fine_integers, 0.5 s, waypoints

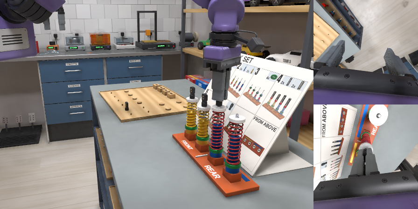R 185 -765 1024, 1 0 -100, -98 21 -1, 8. L 490 166 1153, 0 0 -100, 0 100 0, 94. Base. Camera -474 -966 1220, 82 48 -31, 50 -86 0
18506,-76459,102401,-19655,24410,-23,810,48966,16556,115328,8,31413,1,9400,0,0,0

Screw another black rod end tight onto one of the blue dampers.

18442,-76491,102255,-12339,28840,-67,11,48979,16556,115321,11,31417,0,9400,-24,4,-1
